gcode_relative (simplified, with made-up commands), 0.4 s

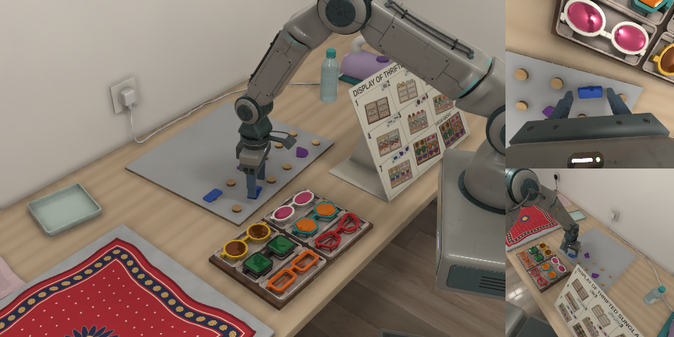R 595 -108 825, -1 0 -100, 4 100 0, 64. Base. Camera 284 1004 1719, 22 -78 -59, -97 -26 -2

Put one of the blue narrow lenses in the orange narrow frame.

G91 G1 X0.6 Y0.4 Z-1.2
